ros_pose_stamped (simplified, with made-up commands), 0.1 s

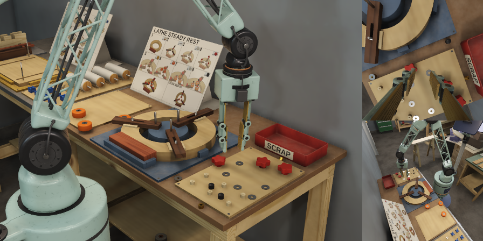R -211 -524 78, 2 1 -100, -50 -87 -2, 45. Camera -1154 538 827, 67 -60 -43, -67 -74 -1
pose: {position: {x: -0.2113, y: -0.5243, z: 0.0781}, orientation: {x: -0.966, y: 0.257, z: -0.008, w: 0.006}}
gripper: {position: 0.0451}

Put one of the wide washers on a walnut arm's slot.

pose: {position: {x: -0.2364, y: -0.5327, z: 0.0731}, orientation: {x: -0.966, y: 0.257, z: 0.002, w: 0.000}}
